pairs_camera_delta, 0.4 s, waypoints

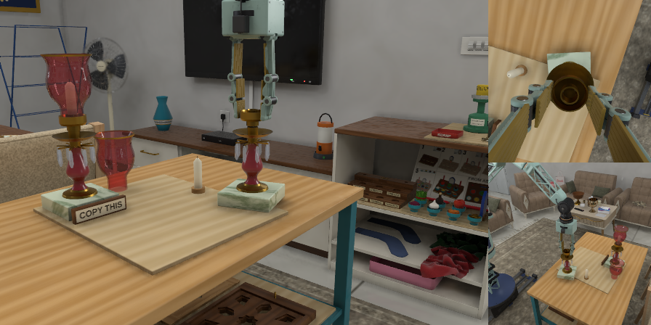R 20 -127 1072, 0 97 25, 85 13 -52, 58. Base. Camera 390, 0 -97 -26

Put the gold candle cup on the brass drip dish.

position x=+0 y=+1 z=+0 rotation rx=+0.0 ry=+20.9 rz=+5.5 grip=-10 | base forward=+0 left=+0 turn_left=+0.0
